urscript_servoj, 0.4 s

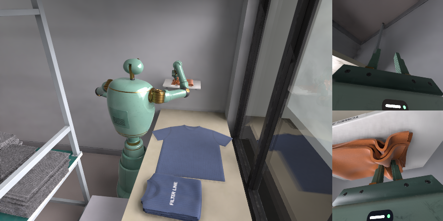R joints 81 24 -38 89 110 -140 76, 594 -169 1203, 44 17 -88, -35 94 0, 21. L joints 41 61 -79 129 47 -71 68, 353 206 834, 37 -20 -91, 48 88 0, 39. Torso joints 363. Base. Camera -1192 -948 1877, 79 40 -47, 46 -89 1
servoj([1.4176, 0.4130, -0.6583, 1.5526, 1.9120, -2.4431, 1.3293]) # right
rq_move(206) # right
servoj([0.7141, 1.0671, -1.3748, 2.2557, 0.8178, -1.2397, 1.1836]) # left
rq_move(165) # left
set_torso([0.363])
set_base([0.000, 0.000, 0.0000])

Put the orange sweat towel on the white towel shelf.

servoj([1.4166, 0.4111, -0.6640, 1.5613, 1.9158, -2.4364, 1.3423]) # right
rq_move(186) # right
